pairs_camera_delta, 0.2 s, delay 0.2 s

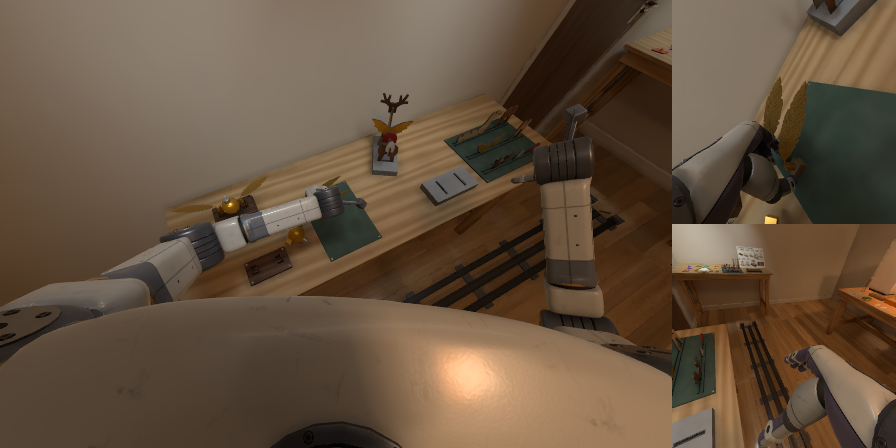R 523 -98 573, 13 0 99, 96 24 -13, 96, tips 15 -12 123, 21 106 124, 4 106 125, -13 107 122, -28 104 102. L -62 -54 801, -24 48 84, 11 88 -47, 15, tips 14 -26 125, 15 -68 125, 6 -43 74, -10 -41 67, -21 -39 60. Base. Head 3 62. Camera 718, 0 -47 -88

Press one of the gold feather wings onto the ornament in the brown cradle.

R: position x=+0 y=+0 z=+0 index index_x=+0 index_y=+0 index_z=+0 ring ring_x=+0 ring_y=+0 ring_z=+0 | L: position x=+0 y=+0 z=+1 rotation rx=+0.1 ry=+0.1 rz=+0.0 grip=-8 thumb thumb_x=+1 thumb_y=-6 thumb_z=+0 index index_x=+0 index_y=+5 index_z=+0 middle middle_x=+0 middle_y=+0 middle_z=+0 ring ring_x=+0 ring_y=+0 ring_z=+0 little little_x=+0 little_y=+0 little_z=+0 | base forward=+0 left=+0 turn_left=+0.0 | head pan=-0.1 tilt=-0.1
